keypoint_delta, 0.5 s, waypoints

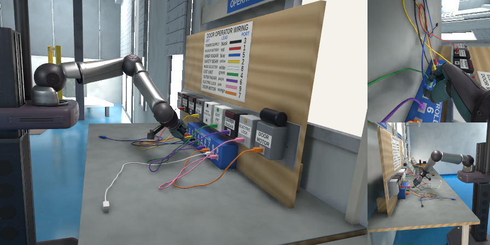R 30 334 1152, 69 69 23, -31 0 95, 3, tips 15 34 124, 16 59 125, 6 45 63, -10 43 56, -22 42 51. Base. Camera 392, 1 21 98, 100 -6 0

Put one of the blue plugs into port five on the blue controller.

R531511512500499503503500495t502516495i503484494m500500500r500500500l501499500 B500500500
